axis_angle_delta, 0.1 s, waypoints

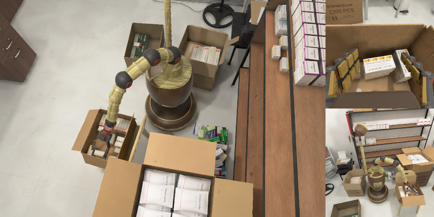R -446 -683 559, -32 -71 -63, -95 26 18, 95. Base. Camera 212 -1007 2323, -12 39 -91, 98 18 -5

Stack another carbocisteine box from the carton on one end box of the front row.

position: 0.0 0.1 -0.5; rotation: 0.08 0.11 -0.99 0.1
base: 0.0 0.0 0.0
